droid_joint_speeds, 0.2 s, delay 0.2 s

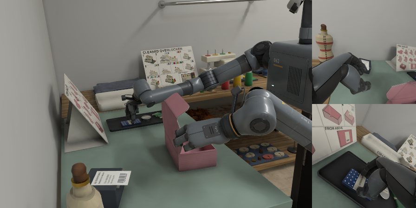R joints 53 32 -37 51 15 -90 102, 725 -393 33, 10 -1 -99, 13 -99 2, 38, tips 17 19 124, 26 71 124, 6 75 125, -13 41 61. L joints 24 44 4 104 71 -67 42, 648 260 217, 11 -76 -64, -99 -10 -5, 30, tips 17 -24 124, 26 -70 125, 6 -70 125, -13 -40 66. Torso joints 548. Base. Camera 890 939 581, -21 -92 -33, -97 24 -5

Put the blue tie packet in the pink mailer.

[0.01, 0.01, 0.00, -0.03, 0.01, 0.03, -0.02, 0.27, 0.000, -0.014, 0.000, 0.006, 0.015, 0.003, 0.000, 0.012, 0.000, 0.000, 0.000, 0.000, 0.00, 0.00, 0.00, 0.00, 0.00, 0.00, 0.00, 0.69, 0.000, 0.000, 0.000, 0.000, 0.000, 0.000, 0.000, 0.000, 0.000, 0.000, 0.000, 0.000, 0.000, 0.000, 0.000, 0.00]
